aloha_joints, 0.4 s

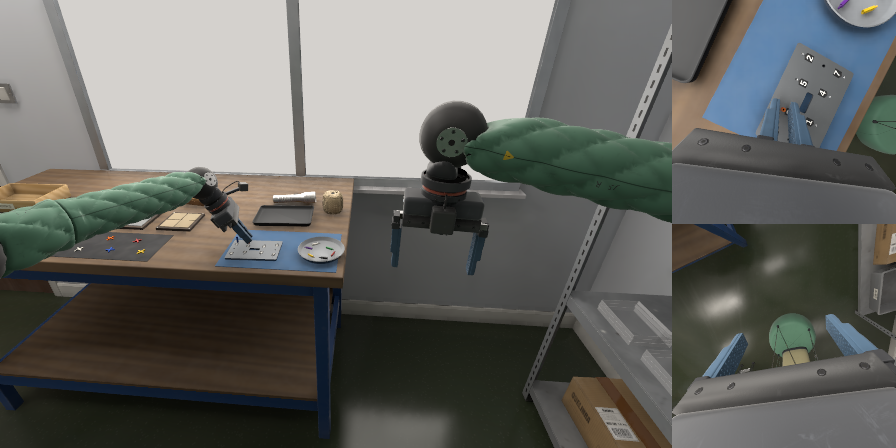R joints 96 37 -81 118 -81 99 -98, 638 -48 231, 0 0 -100, 0 -100 0, 110. L joints 84 51 -89 67 113 -67 -59, 971 449 30, 18 -46 -87, -93 -37 0, 13. Torso joints 616. Camera 154 22 551, 87 16 -47, 19 -98 0
[1.459, 0.896, -1.560, 1.174, 1.966, -1.167, -1.022, 0.12, 1.670, 0.637, -1.417, 2.055, -1.408, 1.720, -1.706, 1.00, 0.616]

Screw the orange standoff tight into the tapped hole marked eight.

[1.636, 0.959, -1.854, 1.385, 1.753, -0.831, -0.204, 0.12, 1.668, 0.635, -1.418, 2.053, -1.410, 1.719, -1.707, 1.00, 0.617]
